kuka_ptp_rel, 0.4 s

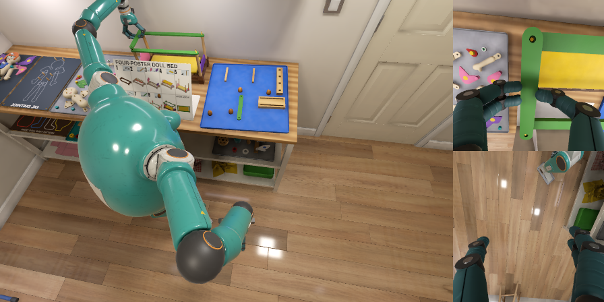R joints 65 134 -113 144 69 -36 -22, 112 -456 64, 1 1 -100, 64 77 1, 126, tips 0 -75 146, 12 74 147, -12 74 147. L joints 62 98 -57 53 -75 90 -77, 378 703 229, 2 -2 -100, 65 -76 3, 18, tips 0 18 129, 12 -17 130, -12 -17 130. Torso joints 472. Base. Camera -30 -603 1024, 30 41 -86, 75 -66 -5

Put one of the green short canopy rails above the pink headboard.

R: PTP_REL {A1 0.02, A2 0.00, A3 0.04, A4 0.05, A5 -0.02, A6 -0.07, A7 0.07}
L: PTP_REL {A1 -1.80, A2 -0.24, A3 -0.32, A4 0.56, A5 0.97, A6 -1.99, A7 0.07}
L: GRIP(3.5)
